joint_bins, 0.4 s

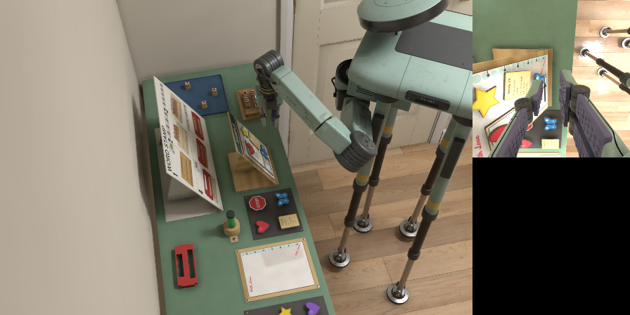R joints -112 105 54 124 55 109 31, 441 223 981, 0 0 -100, -81 -59 0, 21. Torso joints 557. Base. Camera -41 1329 2316, 30 -54 -79, -90 -43 -5

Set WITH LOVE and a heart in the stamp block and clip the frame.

128 128 128 128 128 128 128 45 128 83 191 128
